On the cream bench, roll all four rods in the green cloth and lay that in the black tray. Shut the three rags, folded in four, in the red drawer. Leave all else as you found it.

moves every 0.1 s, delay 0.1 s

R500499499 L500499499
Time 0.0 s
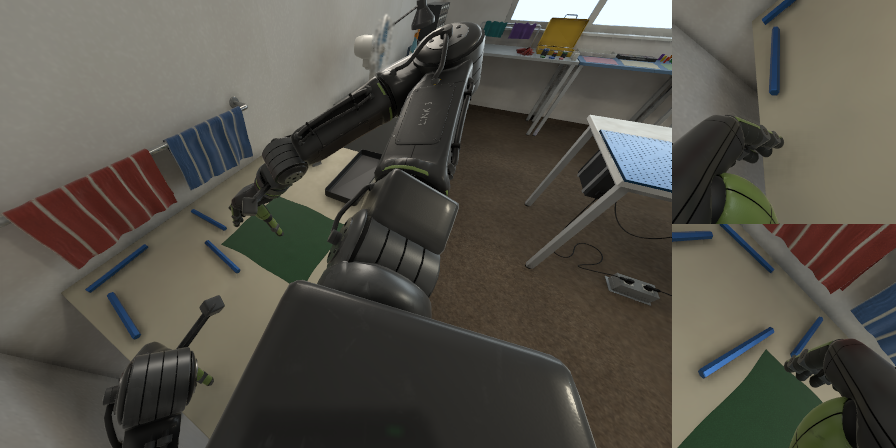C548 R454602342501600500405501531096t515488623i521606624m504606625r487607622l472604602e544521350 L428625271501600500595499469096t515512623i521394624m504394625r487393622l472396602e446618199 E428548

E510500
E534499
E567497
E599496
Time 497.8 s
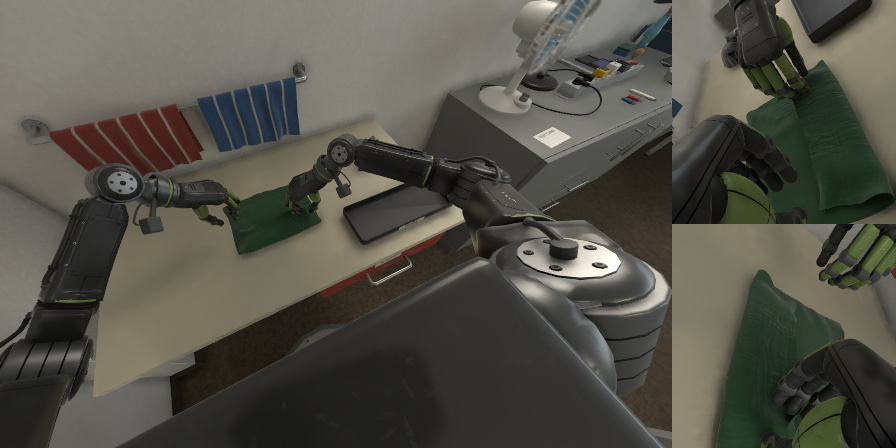C558 R479632348495600499402495481023t515528624i521566625m504566626r487566622l472568610e574583326 L432619331504600503418505442021t515472625i521436626m504435625r487434622l472432609e397594248 E474557

R494502515m500500499
R495503515
R497500515501499500500
R498496514500498500500
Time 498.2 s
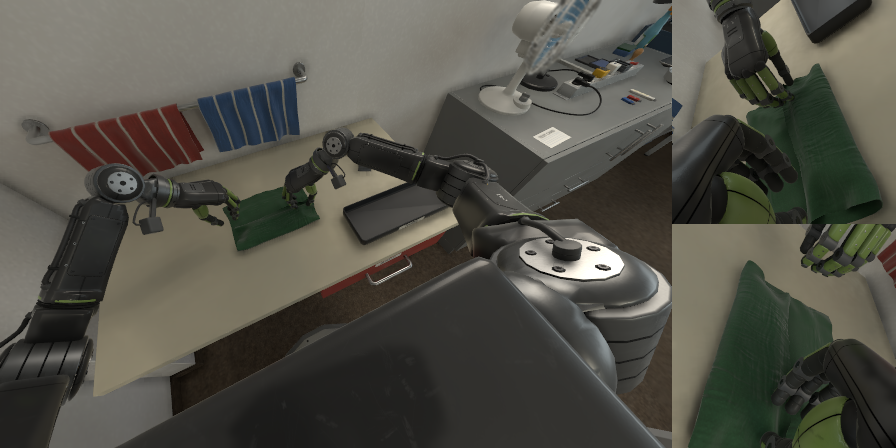C558 R476632355495600499402494480023t515528624i521566625m504566625r487566622l472568610e568584328 L432619331504600503418505442021t515472625i521436626m504435625r487434622l472432609e397594248 E474557

R498490513500497500500
R497485510501496500500
R497486507501494499500
R498487505500493499500
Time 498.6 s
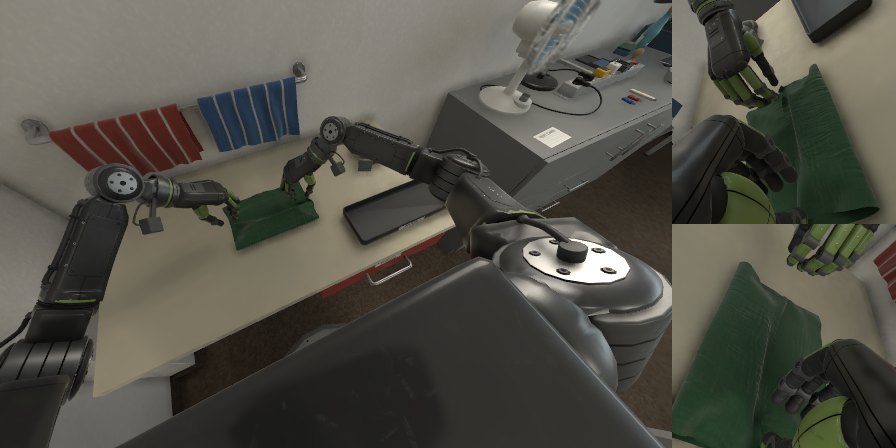C558 R475628360495600499403495475023t515528624i521566625m504566625r487566622l472568610e564582330 L432619331504600503418505442021t515472625i521436626m504435625r487434622l472432609e397594248 E474557

R498489502500494500500
R499492501500496500500
R500496500500498500500
hold
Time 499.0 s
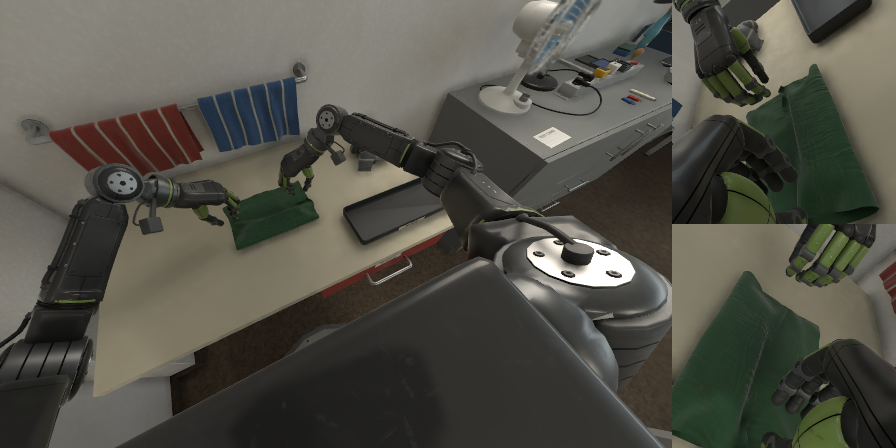C558 R474625362495600498406495467023t515528624i521566625m504566625r487566622l472568610e560580332 L432619331504600503418505442021t515472625i521436626m504435625r487434622l472432609e397594248 E474557

hold
B501500500
B508498499
R500499499 B518494497
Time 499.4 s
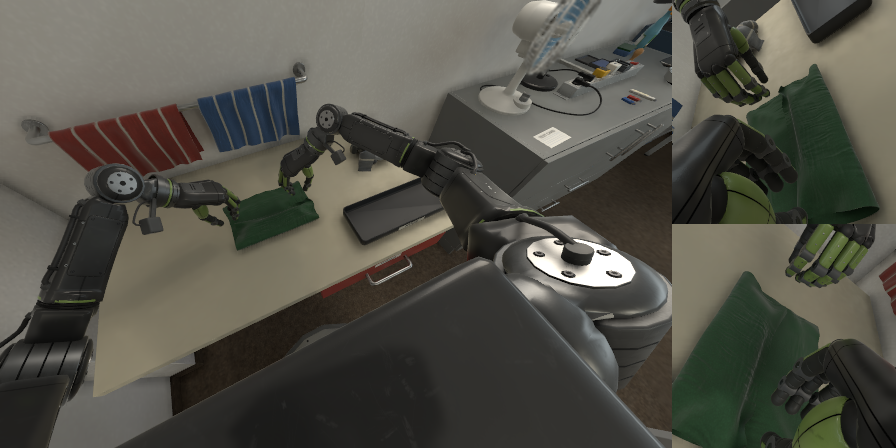C558 R474625362495600498406495467023t515528624i521566625m504566625r487566622l472568610e560580332 L432619331504600503418505442021t515472625i521436626m504435625r487434622l472432609e397594248 E474557

B524492495
L501501504500500500500 B522493496
hold
L501497495
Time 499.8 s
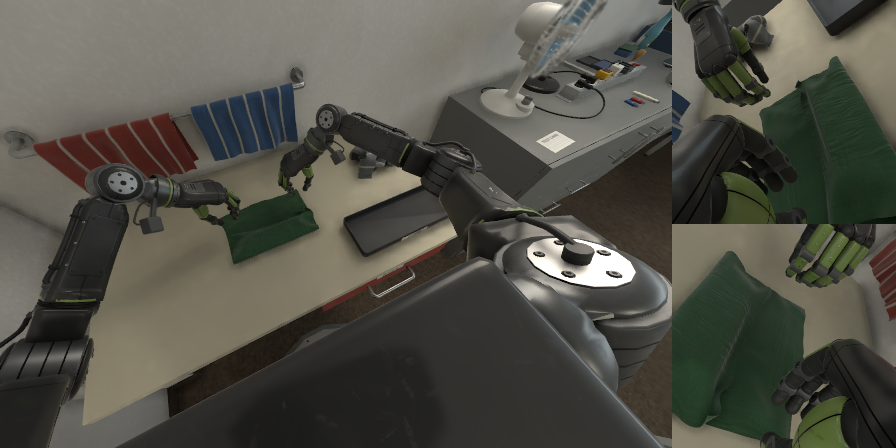C558 R474626361495600497406495467023t515528624i521566625m504566625r487566622l472568610e560579329 L432619330504600503418505442021t515472625i521436626m504435625r487434622l472432609e397593245 E474557

hold
hold
hold
hold
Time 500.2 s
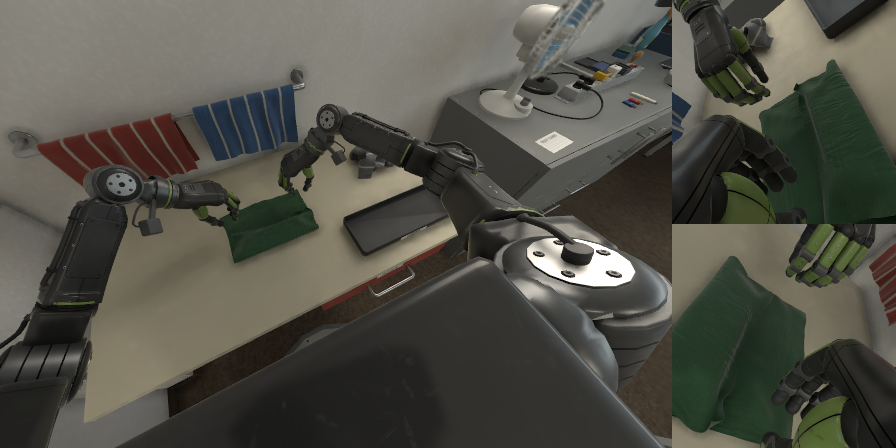C558 R474624362495600499406495467023t515528624i521566625m504566625r487566622l472568610e560580333 L432618331504600504418505442021t515472625i521436626m504435625r487434622l472432609e396594248 E474557

hold
hold
hold
hold
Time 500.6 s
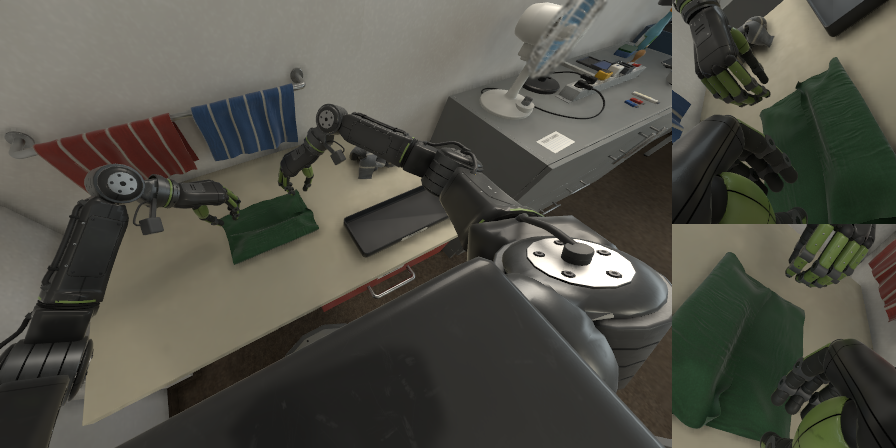C558 R474625361495600498406495467023t515528624i521566625m504566625r487566622l472568610e560579331 L432619330504600503418505442021t515472625i521436626m504435625r487434622l472432609e397594247 E474557

R499499499500499500500t500493500i500507500m500506500r500507500l500507500 L499500501500501500500t500504500i500495500m500495500r500496500l500496500
R497500501500497500500t500491500i500509500m500509500r500509500l500509500 L498501503500503500500t500509500i500490500m500490500r500491500l500491500
R495500501500495500500 L497502505500505500500l500491500
R494501501500494500500 L495503507500506500500
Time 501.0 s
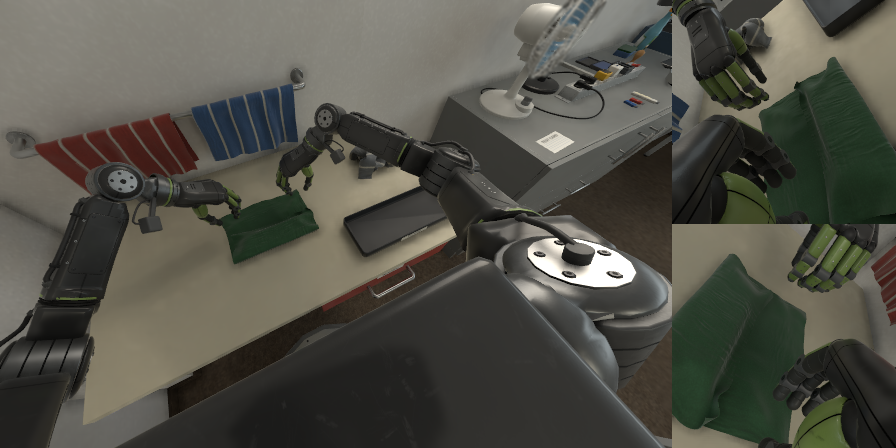C558 R473625362495600498407495464036t515521624i521573625m504573625r487573622l472575610e559579332 L432619332504600503417505445033t515477625i521429626m504429625r487429622l472427610e397593248 E474557

R493502501501492499500 L494504508500507501500
R493502501501491499500 L494505509500509501500
R492503501501491500500 L494507509500509501500
R493505501500491500500 L495507509500509500500
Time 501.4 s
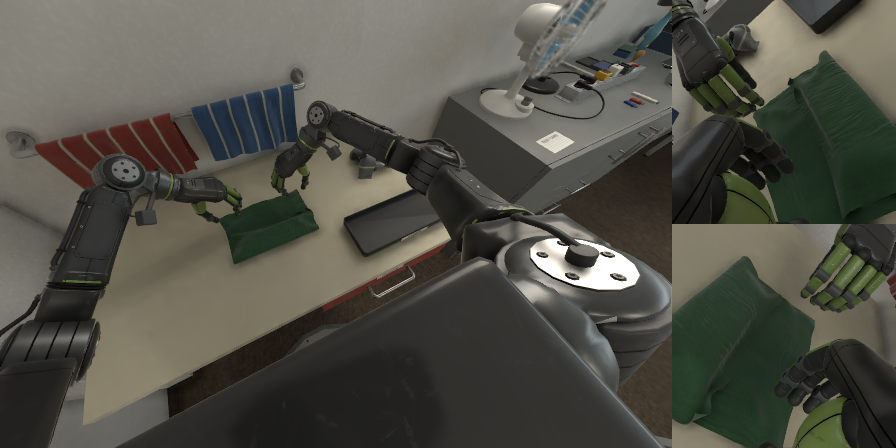C558 R470626363496600498412496453041t515519624i521575625m504575625r487575622l472577610e552579333 L429622336504600502411505455040t515480625i521426626m504426625r487425622l472423610e399591253 E474557

R494505501500491499500 L495508508500509500500
R494504501501492499500 L495508508500509501500
R494504500501491500500 L495509507500509501500
R495505500500491500500 L497509507500510501500
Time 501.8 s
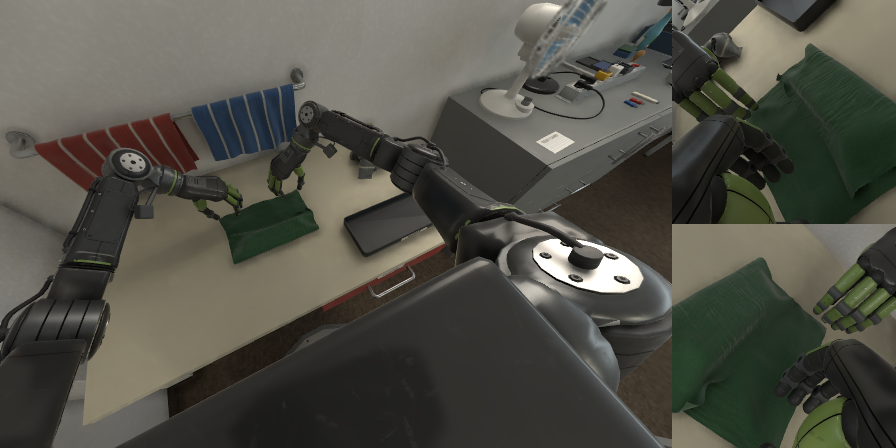C558 R467629364497600498419497442041t515519624i521575625m504575625r487575622l472577610e544578333 L427626340504600501405504468040t515480625i521426626m504426625r487425622l472423610e402588260 E474557

R495505500501491499500 L497509507500510501500
R496506500501492499500 L496509507500510501500
R498508499500494500500 L497510506500508501500
R499509499500497500500 L499511503500505501500
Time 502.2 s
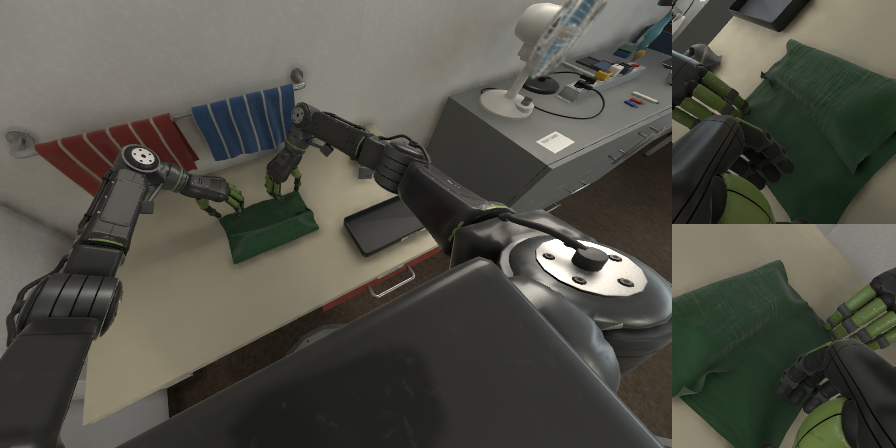C558 R465632364498600498427497432041t515519624i521575625m504575625r487575622l472577610e535576332 L425631343503600501402503483040t515480625i521426626m504426625r487425622l472423610e407583268 E474557

R500508499 L500511500500503500500
R501507498 L500509499500501500500
R501505498 L501507499
R500503499 L501505498
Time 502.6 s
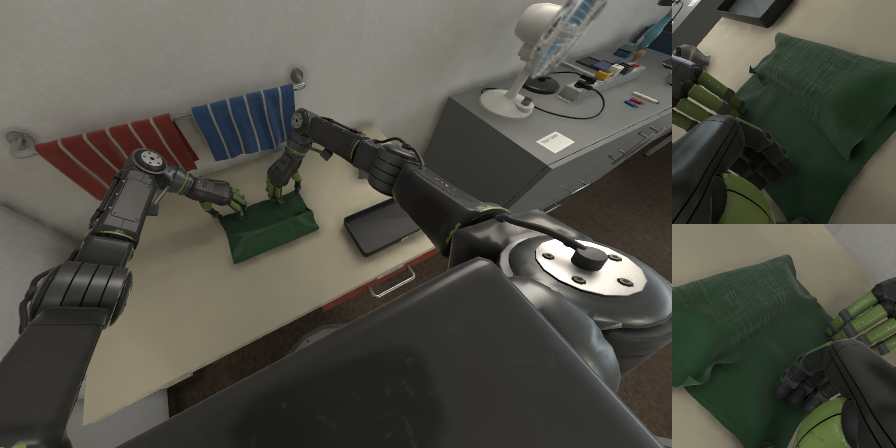C558 R465636364498600498428497431041t515519624i521575625m504575625r487575622l472577610e531577331 L425635344503600500401503486040t515480625i521426626m504426625r487425622l472423610e410581271 E474557

hold
L500501499
Lt501501500
Rt499501501
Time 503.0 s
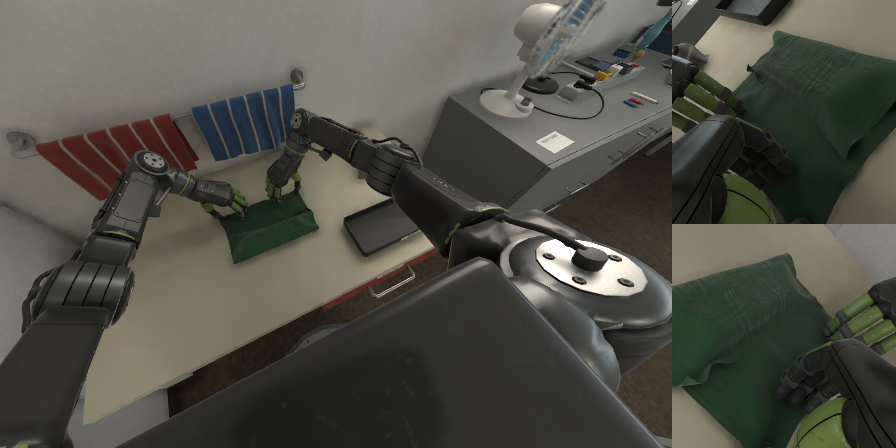C558 R465636365498600498428498431041t516518624i521575625m504575625r487575622l472577610e530577332 L424636344503600500401503486040t515480625i521426626m504426625r487425622l472423610e411581272 E474557

R501503498t499505501i500494500m500495501r500493500l500495500 Lt501493500i500506500m500506500r500506499l500505500
Rt499503500i500497500m500497500r500495500 Lt500494500m500511500l500511500
R500503497t500507499i500496500m500499500r500495500l500494500 L502501499i500506500r500506500
Rt499506500i500495500m500495500r500495500 L503501499t500494500i500506500m500505500r500505500l500505500
R499503496t500510500r500494500l500495500 L503501499t500494500m500502500r500504500l500502500
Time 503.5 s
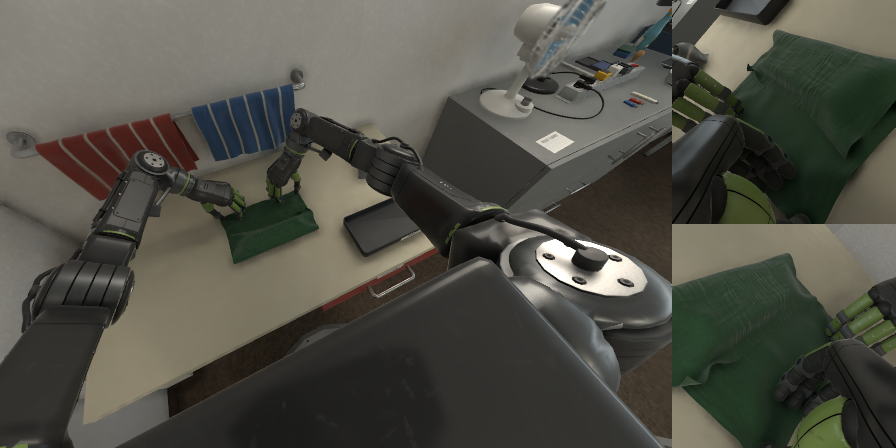C558 R465636365498600499428498431037t515520624i521571625m504572625r487570622l472572610e530577332 L424636344502600500401502486029t515477625i521431626m504435625r487431621l472432610e411581272 E474557

Rt500499500i500495500l500495500 L503501499r500504500
R499503496i500496500m500495500 L503501499t501493499i500504499m500502500r500508500l500507500
R499503496t501510498i500495499m500498499r500496500l500495500 L503501499t501487496i500507498m500505499r500508500l500507500
Rt500506500i500499500m500497500r501500500l500499500 L504501499t501484496i499509498m500505499r500507500l501507500
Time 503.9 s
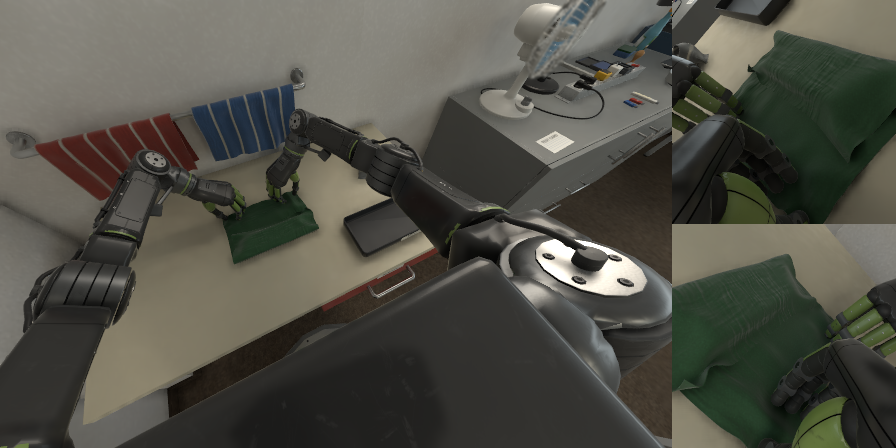C558 R464636364498600499428498431030t515521624i521565626m504567625r487564622l472567610e530577331 L425636345502600500401502486022t515474625i521436626m504437625r487437622l472435610e411581272 E474557

R500502497t500506500r500501500 L504501499t501491498i500505499
R500501496t500504500 Lt500499500i500501500m500501500r500502500
R500502496t500506499i500497499m500499499r500495500l500495500 L501499498t500504501r500502500l500502500
Rt501514497i500492498m500497499 Lm500500501r500502500
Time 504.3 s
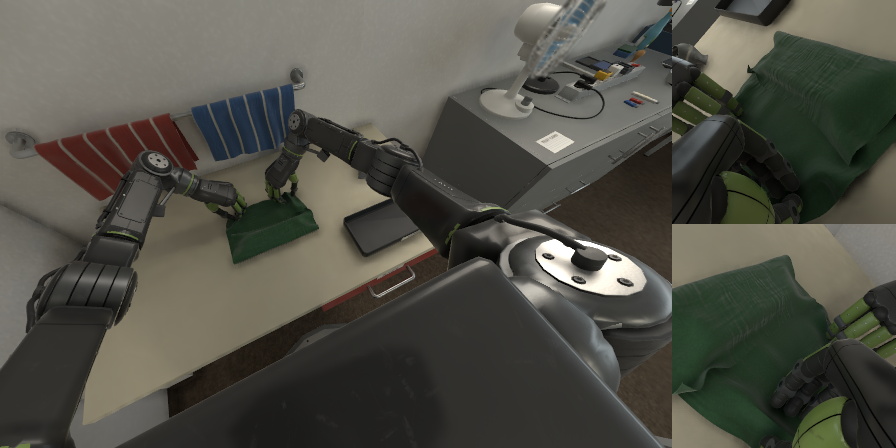C558 R463636363498600498428498431023t515525624i521564625m504564625r487564622l472566610e530577331 L426637344503600500401503486004t516461622i521444624m504442624r487443622l473442610e411582272 E474557

Rt502518495i499490497m500496498r500494500 Lt500504501i500498501r500502500l500502500
Rt502513496i499493498l500498499
Rt501504499i500498500m500498500r500498500l500498500 Lt500503501
Rt500497502i500501501l500498500
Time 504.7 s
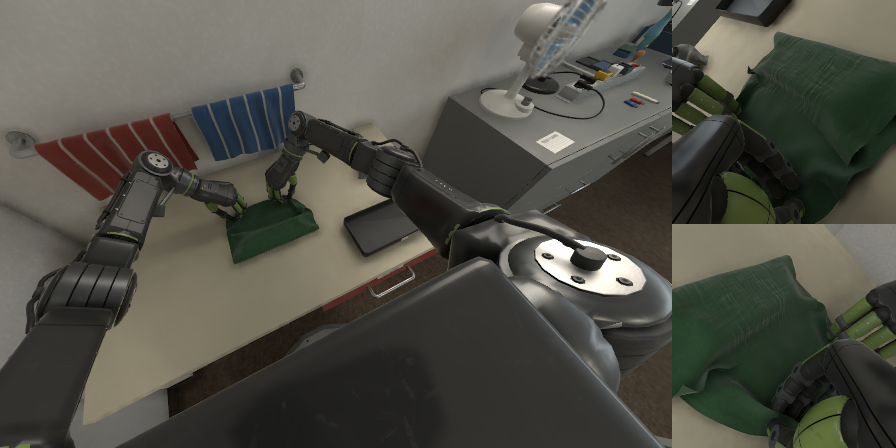C558 R463636363498600498428497431002t516541621i520555623m504560624r487558622l472560609e531577331 L427637344503600500401503486008t516465623i521442625m504442625r487446622l473444610e411582271 E474557

Rt500495502i500502501m500500501r500498500
Rt499495502m500500501r500498500l500498500 Lr500501500
Ri500501501r500498500l500498500 Lt500502501
Rt499495502
Rr500499500
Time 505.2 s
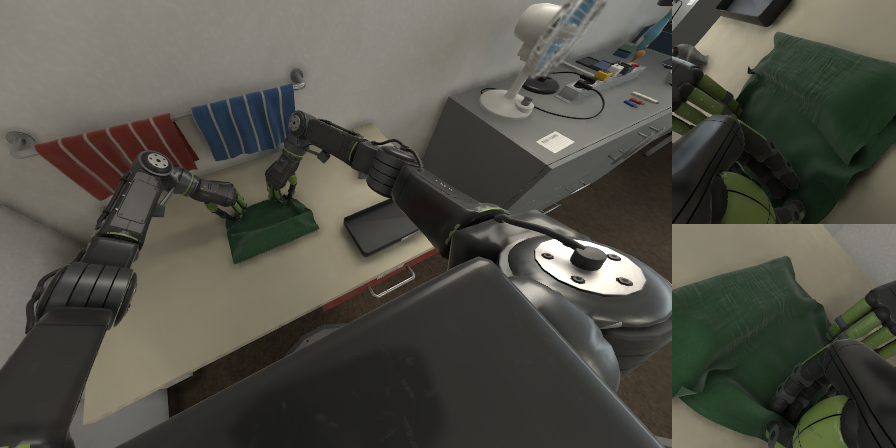C558 R463636363498600498428497431006t516537623i520556625m504560625r487555622l472557609e531577331 L427636344503600500401503486009t515466624i521442625m504442625r487447622l473444610e411582272 E474557

Rm500499500r500498500l500499500 Lt500501500l500501500
R500500499t500503499i500497499m500497499l500498500 L501500499t500495499i500503500m500502500
Rt501510497i500493498m500495499 Lt501488497i500507498m500504499
R500500498t501516494i500490497m500494498 L502499499t502481494i499510497m500506498
Rr500499500 L502499499t502484494i499510497m500506498r500502500l500502500
R500499498t501514495i500491497m500496499l500499500
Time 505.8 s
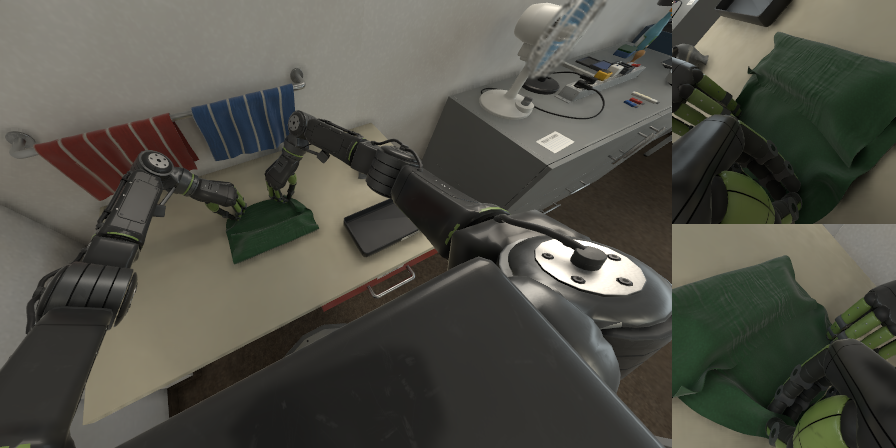C558 R463636362498600498428497431000t516540622i521554624m504556624r487553622l472555609e531577331 L427637344503600500401503486000t516457621i521447624m504445624r487447622l473445610e411582271 E474557

R500499498r500498500 L502498499t502490496i500509497m500503499r500503500l500503500
R500499497t501515495i499491497m500496499l500498500 Lm500503499
R500499497t501516494i499490496m500495498r500498500l500498500 L502498499t502490496i499510496r500502500
R500499498l500498500 Lt502489496l500501499
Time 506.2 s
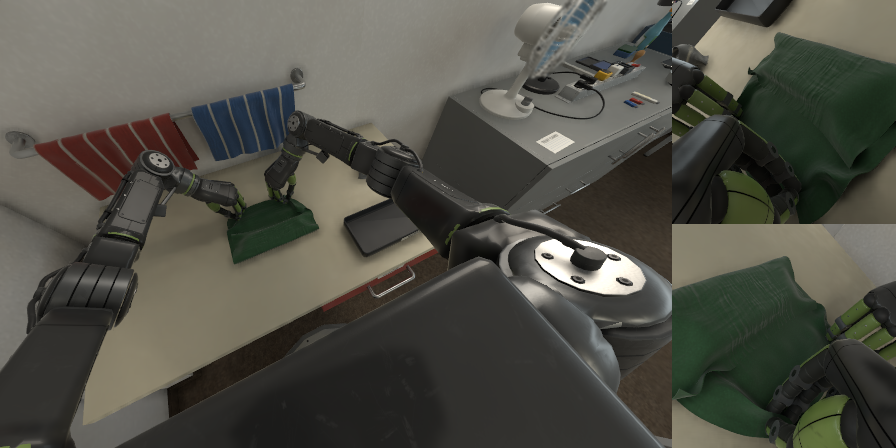C558 R463636362498600498428497431000t516540623i522554625m504555624r487551622l472554609e531578331 L427636344503600500401503486000t515454621i521447625m504449623r487450622l472448610e412582271 E474557

Ri499489496m501495498r500498500l500498500 Lr500501500
Lm501503499l500501500
Ri498489496 Li500511496r500501500
Rt501516494m500496499
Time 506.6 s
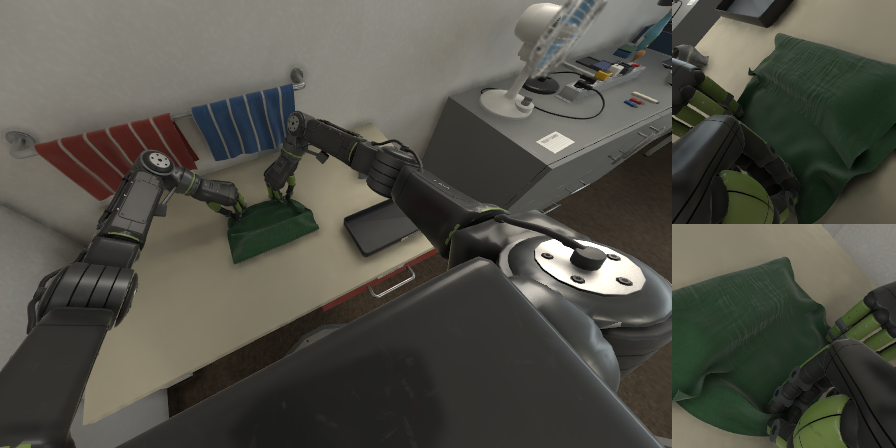C558 R463636362498600498428497431000t516541623i522553625m504553624r487549622l472551610e531578331 L428636344503600500401503486000t515454621i520446625m504449623r487451622l472449609e411583271 E474557

Ri499489496 Lt502489495m500503499l500501500
Rl500499500 Lr500501500
Rt502517493i499488495m500495498r500499500 L501499498
Ri499487495 Lm500503499
hold
Rl500499500 Lt502488495
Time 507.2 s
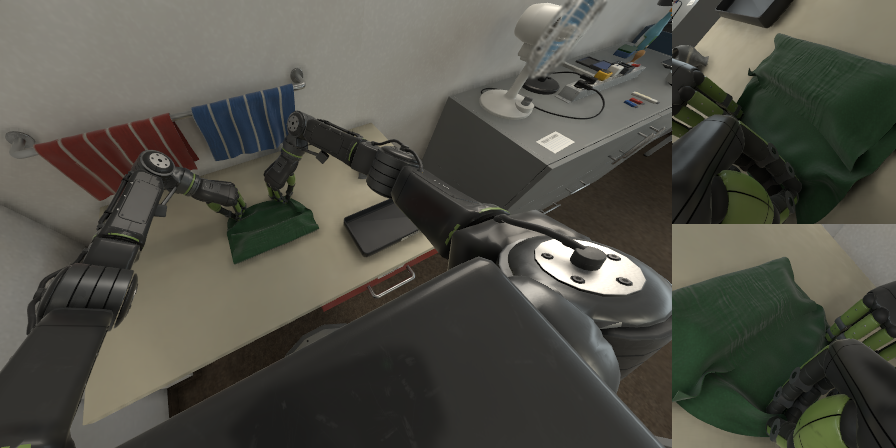C558 R463636362498600498428497431000t516541623i521553625m503552624r487548622l472550610e531578331 L428636344503600500401503486000t515454621i521447625m504450624r487452622l472450609e411583271 E474557

Rr500499500 Li499511496l500501500
Rt501518493
R501499499 L501498499m500504498
R502497498501501501500 L501496498501499500500i499512495r500501500
